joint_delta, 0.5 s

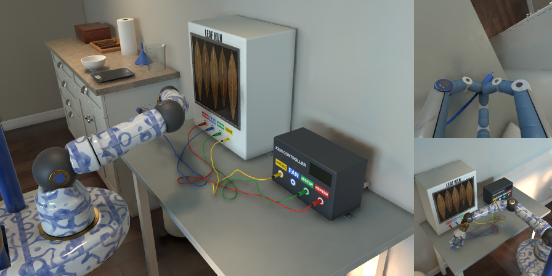R joints 2 79 75 77 123 -44 -151, 516 471 43, -4 61 -79, 85 44 30, 2, tips 0 -10 132, 5 3 129, -8 6 132. Torso joints 537. Base. Camera -9 -946 758, 42 78 -46, 87 -50 -5

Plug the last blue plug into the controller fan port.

R520482506523502499516498t500508495i494496496m510493492 B500500500
